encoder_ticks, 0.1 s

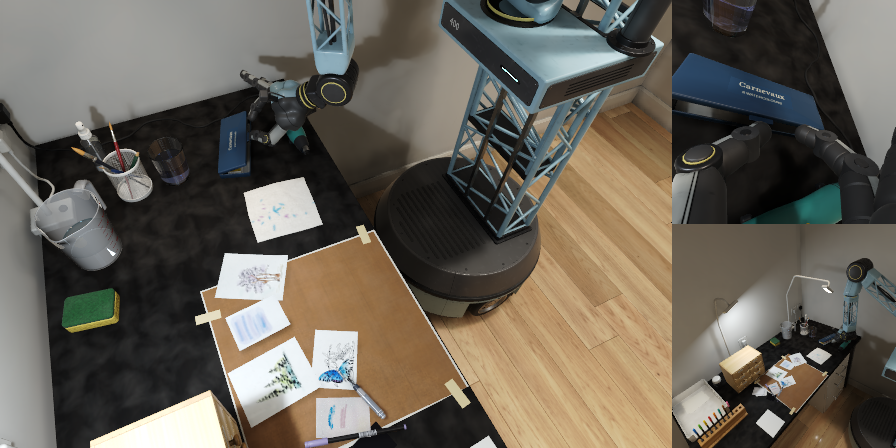R joints 4 52 0 134 33 -55 60, 643 -166 64, 60 -50 -63, -26 -86 44, 26, tips 0 -26 176, 30 122 159, 0 23 178, -30 122 159. Torso joints 525. Camera 809 708 835, -24 -53 -81, -91 41 0
2092,2636,2046,3569,2427,1417,2729,26,0,-26,176,30,122,159,0,23,178,-30,122,159,525

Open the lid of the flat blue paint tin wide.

2092,2636,2046,3569,2426,1416,2729,24,0,-25,176,30,125,156,0,23,178,-30,126,156,525
